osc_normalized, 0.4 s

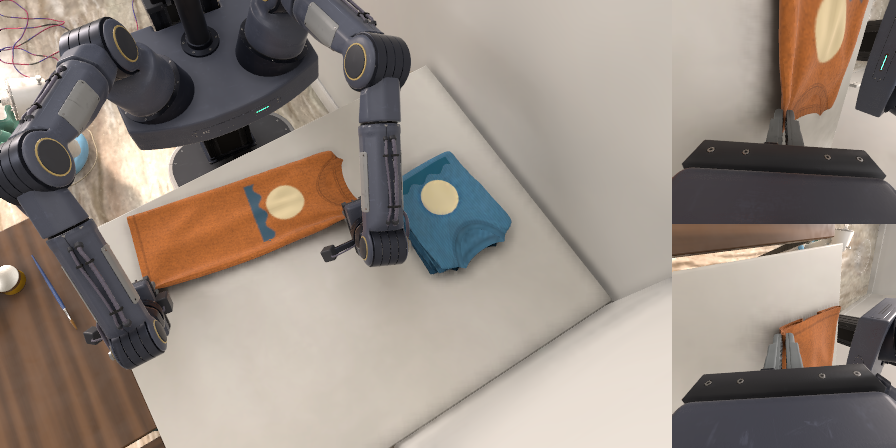R 463 -318 851, -62 6 -78, -78 7 62, 5. L 501 116 852, -62 6 -78, -78 7 63, 4. Base. Camera 853 -122 1880, -32 18 -93, 46 89 2

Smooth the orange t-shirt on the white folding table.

[0.036, -0.003, -0.038, 0.000, 0.032, 0.001, 0.87, 0.040, -0.002, -0.037, 0.004, 0.028, -0.001, 1.00, 0.000, 0.000, 0.000]
